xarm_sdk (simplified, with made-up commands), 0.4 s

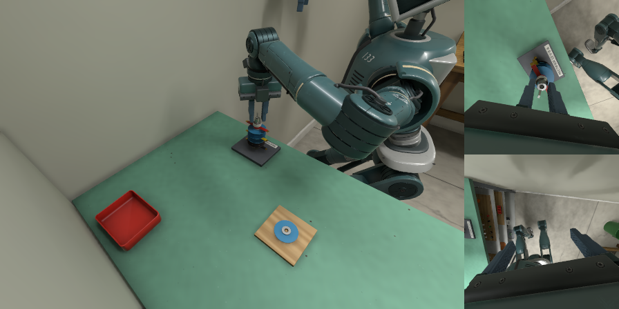R 373 -185 336, 0 0 -100, 0 -100 0, 110. L 385 309 137, 0 1 -100, -88 -48 -1, 25. Base. Camera 231 841 521, 30 -65 -70, -92 -39 -3
right.set_servo_cartesian([373.3, -185.1, 335.8, -180.0, -0.1, 0.0])
right.set_gripper_position(850)
left.set_servo_cartesian([384.9, 308.7, 136.8, -179.6, 0.5, -61.5])
left.set_gripper_position(196)
base.move(0.0, 0.0, 0.0)

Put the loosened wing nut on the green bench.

right.set_servo_cartesian([373.2, -185.1, 335.8, -180.0, -0.1, 0.0])
left.set_servo_cartesian([384.7, 308.7, 136.9, -179.6, 0.5, -60.5])
left.set_gripper_position(4)
base.move(0.0, -0.1, 0.0)
